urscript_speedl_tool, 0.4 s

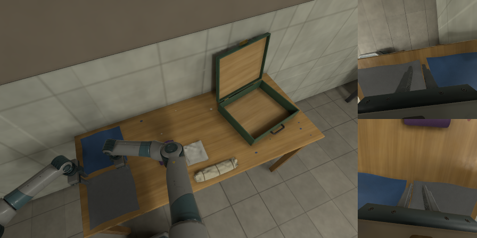R -375 1126 392, 1 100 -1, 35 -2 -94, 33. L -602 1126 306, 0 100 -1, -35 1 94, 33. Base. Camera 1168, -3 84 54, 100 4 0

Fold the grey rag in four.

speedl(in_tool([0.000, -0.001, 0.046, 0.00, 0.00, 0.00]), a=5) # right
rq_move(189) # right
speedl(in_tool([0.001, 0.000, 0.047, 0.00, 0.00, 0.00]), a=5) # left
rq_move(189) # left
set_base([0.000, 0.000, 0.000])
